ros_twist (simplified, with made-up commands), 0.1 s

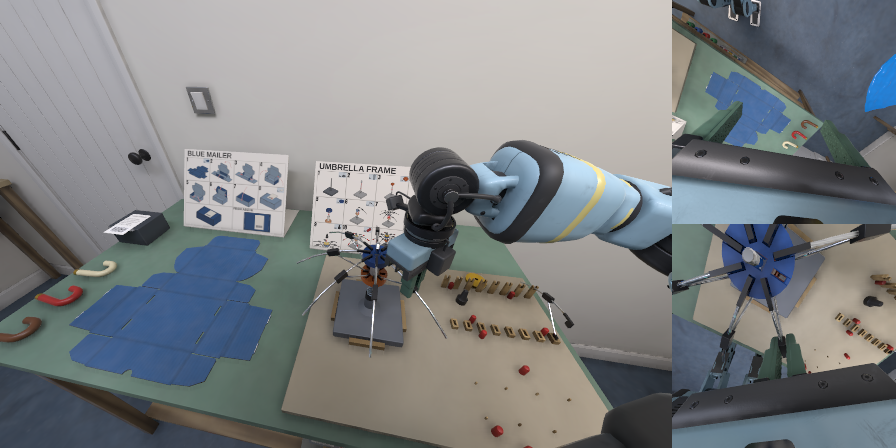R 415 -206 1024, -2 0 -100, 39 -92 -1, 9. L 371 466 1292, 0 0 -100, 0 100 0, 110. Base. Head -12 36. Camera 186 -18 1357, 79 -17 -59, -21 -98 0

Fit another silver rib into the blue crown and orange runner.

right_twist: {linear: {x: 0.000, y: 0.000, z: 0.000}, angular: {x: 0.00, y: 0.00, z: 0.00}}
right_gripper: {position: 0.022}
left_twist: {linear: {x: 0.000, y: 0.000, z: 0.000}, angular: {x: 0.00, y: 0.00, z: 0.00}}
left_gripper: {position: 0.110}
cmd_vel: {linear: {x: 0.000, y: 0.000}, angular: {z: 0.00}}
head: {pan: 0.00, tilt: 0.00}
